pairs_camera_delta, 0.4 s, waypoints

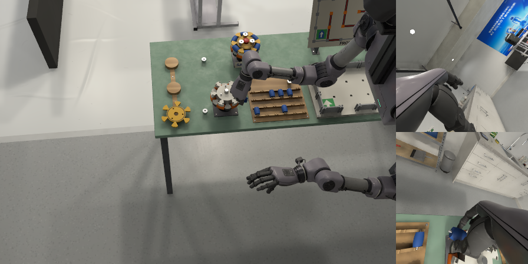R 208 -155 1968, 9 25 96, -48 86 -18, 11, tips 14 29 124, 22 65 125, 5 45 63, -12 42 56, -28 39 51. L 230 199 1585, -70 59 39, 69 43 58, 96, tips 15 12 123, 26 -105 124, 5 -106 125, -16 -106 122, -40 -102 103. Base. Camera 2556, 1 -51 -86

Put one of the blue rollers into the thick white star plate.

R: position x=-43 y=+1 z=-13 rotation rx=+4.5 ry=-7.8 rz=-14.8 grip=-11 thumb thumb_x=+3 thumb_y=+12 thumb_z=-3 index index_x=-1 index_y=-12 index_z=-3 middle middle_x=+0 middle_y=+0 middle_z=+0 ring ring_x=+0 ring_y=+0 ring_z=+0 little little_x=+0 little_y=+0 little_z=+0 | L: position x=+0 y=+0 z=+0 rotation rx=+0.1 ry=+0.1 rz=+0.0 | base forward=+0 left=+0 turn_left=+0.0
